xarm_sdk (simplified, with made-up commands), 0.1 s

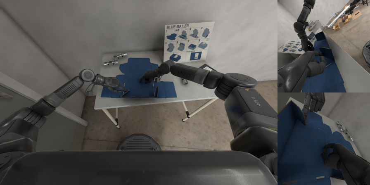R 538 -74 12, -1 -2 -100, 46 89 -3, 0, tips 33 78 95, 29 111 121, 6 40 64, -10 38 59, -22 37 54. L 449 150 36, 11 -17 -98, -6 98 -17, 0, tips 33 -78 95, 28 -112 121, 5 -40 64, -10 -38 58, -22 -38 54. Base. Head 0 55. Camera 83 1 588, 54 0 -84, 0 -100 0
right.set_servo_cartesian([537.6, -74.5, 11.9, -178.6, -0.1, 152.4])
right.set_gripper_position(0)
right.move_thumb(33.2, 78.3, 94.5)
right.move_index(28.9, 111.0, 121.0)
right.move_middle(5.6, 39.8, 64.5)
right.move_ring(-10.1, 37.5, 58.9)
right.move_little(-22.0, 37.2, 54.0)
left.set_servo_cartesian([448.8, 149.9, 35.8, -170.0, 5.9, -175.6])
left.set_gripper_position(0)
left.move_thumb(32.5, -78.4, 94.6)
left.move_index(28.4, -112.2, 120.7)
left.move_middle(5.1, -40.1, 63.6)
left.move_ring(-9.7, -38.1, 58.3)
left.move_little(-22.2, -37.9, 54.2)
base.move(0.0, 0.0, 0.0)
head.move(0.0, 55.0)

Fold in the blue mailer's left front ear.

right.set_servo_cartesian([535.9, -76.1, 6.0, -177.0, 0.0, 152.5])
right.move_thumb(33.1, 78.9, 94.1)
right.move_index(28.2, 105.1, 122.9)
right.move_middle(5.8, 39.5, 64.6)
right.move_ring(-10.1, 37.7, 58.7)
right.move_little(-21.7, 37.0, 54.7)
left.set_servo_cartesian([437.9, 131.8, 27.9, -169.8, 7.8, -179.5])
left.move_thumb(32.5, -78.4, 94.7)
left.move_index(28.7, -112.8, 119.9)
left.move_middle(5.0, -40.1, 63.5)
left.move_ring(-9.7, -38.1, 58.2)
left.move_little(-22.0, -38.0, 54.1)
